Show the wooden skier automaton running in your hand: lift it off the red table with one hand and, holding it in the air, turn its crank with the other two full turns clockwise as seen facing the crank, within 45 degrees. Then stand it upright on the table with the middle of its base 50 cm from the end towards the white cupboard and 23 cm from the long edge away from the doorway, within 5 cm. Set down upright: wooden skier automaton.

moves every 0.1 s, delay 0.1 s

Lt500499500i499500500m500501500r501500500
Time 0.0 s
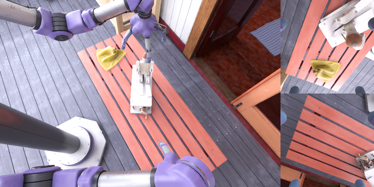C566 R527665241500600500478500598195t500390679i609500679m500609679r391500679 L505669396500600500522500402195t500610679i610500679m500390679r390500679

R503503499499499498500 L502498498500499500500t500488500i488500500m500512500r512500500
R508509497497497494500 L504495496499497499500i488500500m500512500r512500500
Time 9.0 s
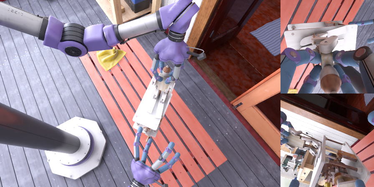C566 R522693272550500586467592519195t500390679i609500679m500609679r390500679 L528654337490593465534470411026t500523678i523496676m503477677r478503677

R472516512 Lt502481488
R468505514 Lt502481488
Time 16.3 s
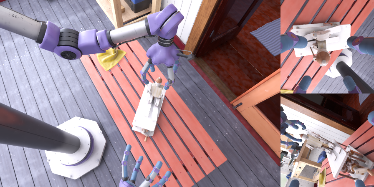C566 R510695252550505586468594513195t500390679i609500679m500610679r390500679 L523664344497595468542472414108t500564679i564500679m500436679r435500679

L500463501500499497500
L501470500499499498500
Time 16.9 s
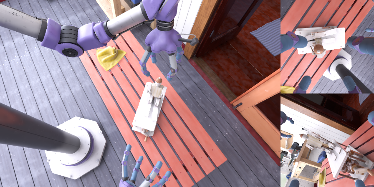C566 R510695252550505586468594513195t500390679i609500679m500610679r390500679 L523647344503595468542470414109t500564679i564500679m500436679r435500679

hold
hold
hold
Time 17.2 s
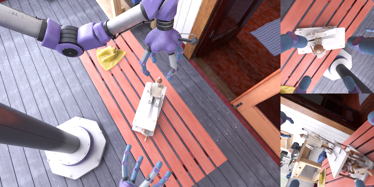C566 R510695252550505586468594513195t500390679i609500679m500610679r390500679 L523647344503595468542470414109t500564679i564500679m500436679r435500679

hold
L500501500
L500502500
hold
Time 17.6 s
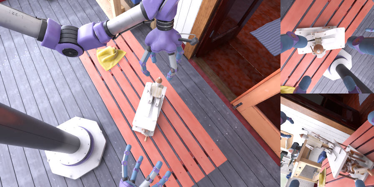C566 R510695252550505586468594513195t500390679i609500679m500610679r390500679 L523647344503595468542470414109t500564679i564500679m500436679r435500679

hold
hold
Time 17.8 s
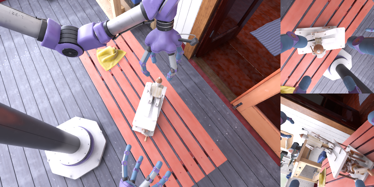C566 R510695252550505586468594513195t500390679i609500679m500610679r390500679 L523648344503595468542470414109t500564679i564500679m500436679r435500679

hold
hold
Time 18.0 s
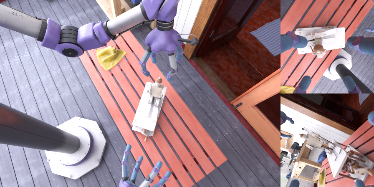C566 R510695252550505586468594513195t500390679i609500679m500610679r390500679 L523648344503595468542470414109t500564679i564500679m500436679r435500679

hold
hold
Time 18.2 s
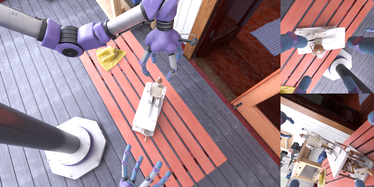C566 R510695252550505586468594513195t500390679i609500679m500610679r390500679 L523648344503595468542470414109t500564679i564500679m500436679r435500679

hold
hold
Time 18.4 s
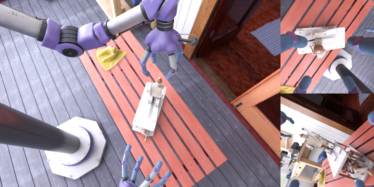C566 R510695252550505586468594513195t500390679i609500679m500610679r390500679 L523648344503595468542470414109t500564679i564500679m500436679r435500679

done
